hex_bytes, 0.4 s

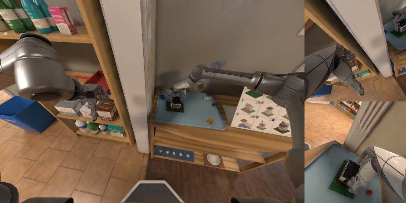R 165 489 501, 1 100 -8, -99 2 17, 30, tips 15 18 120, 17 80 120, 7 48 68, -11 46 60. L -224 334 300, 0 100 0, 0 0 -100, 104, tips 9 10 133, 25 -112 135, 6 -113 135, -11 -113 131. Base. Camera 564, 0 71 71, 100 0 0

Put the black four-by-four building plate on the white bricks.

8057FB73F7668087FDDC78008008008008008008008008008008008008027F8803800800800000800800800800800800800800800800800800800800800
